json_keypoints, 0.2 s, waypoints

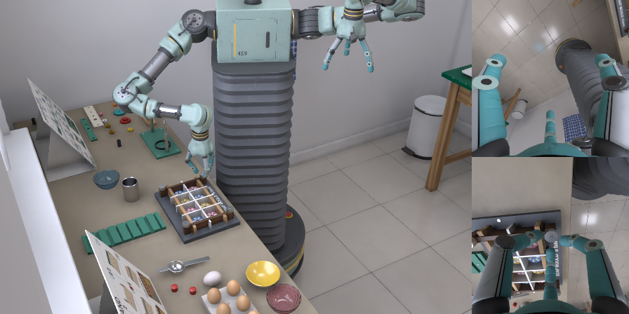R 349 -203 77, -1 0 -100, 18 98 0, 30, tips 0 -23 146, 12 19 144, -21 13 146. L 359 290 505, 0 0 -100, 34 -94 0, 142, tips 0 82 147, 71 -41 147, -71 -41 147. Base. Camera 1908 -127 1200, -83 3 -56, 4 100 -1
{"right": {"points": [349.4, -203.2, 196.6, 344.2, -227.9, 76.6, 353.1, -178.4, 76.6], "thumb": [0.0, -22.7, 146.2], "index": [12.4, 18.8, 144.3], "middle": [-20.6, 12.7, 146.1]}, "left": {"points": [359.1, 290.0, 625.3, 386.2, 213.8, 505.2, 331.1, 366.2, 505.4], "thumb": [0.0, 82.0, 146.6], "index": [71.1, -41.0, 146.5], "middle": [-71.1, -41.0, 146.5]}, "base": [0.0, 0.0, 0.000]}

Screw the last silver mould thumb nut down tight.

{"right": {"points": [353.2, -203.0, 253.5, 345.4, -242.5, 133.5, 359.5, -163.3, 133.4], "thumb": [0.0, -37.9, 146.9], "index": [32.4, 19.8, 146.3], "middle": [-32.6, 19.7, 146.1]}, "left": {"points": [358.3, 289.3, 625.8, 385.5, 213.2, 505.6, 330.4, 365.6, 505.9]}, "base": [-0.2, -0.1, 0.000]}
